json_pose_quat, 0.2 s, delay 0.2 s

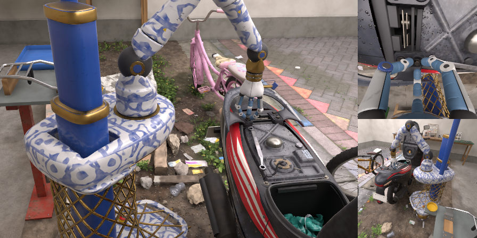R 410 -250 61, 0 0 -100, -92 -39 0, 20, tips 0 -18 146, 16 9 146, -15 9 146. Base. Camera -696 -799 705, 68 55 -49, 64 -77 3
{"arm": {"position": [0.410, -0.250, 0.061], "rotation": [0.001, -0.833, 0.553, 0.002], "gripper": 0.020, "thumb": [0.000, -0.018, 0.146], "index": [0.016, 0.009, 0.146], "middle": [-0.015, 0.009, 0.146]}, "base": [0.000, 0.000, 0.000]}

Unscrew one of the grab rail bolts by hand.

{"arm": {"position": [0.410, -0.250, 0.055], "rotation": [-0.002, -0.585, 0.811, 0.002], "index": [0.015, 0.008, 0.147]}}
